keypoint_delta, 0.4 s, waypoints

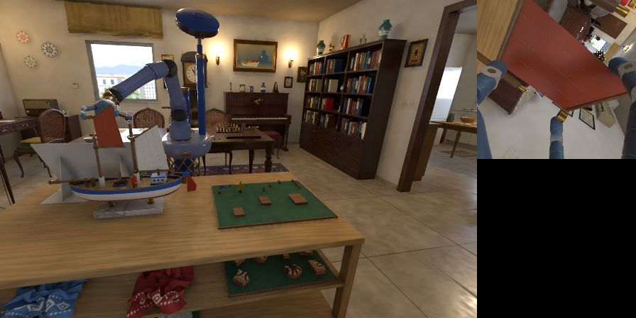R -524 133 836, 22 34 -91, 8 -94 -33, 113, tips 0 -72 147, 66 36 146, -39 23 146. Base. Camera 507, 1 31 95, 100 -2 0

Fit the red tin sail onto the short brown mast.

R499546504501485495499514505t500500500i493498502m506500499 B500500500
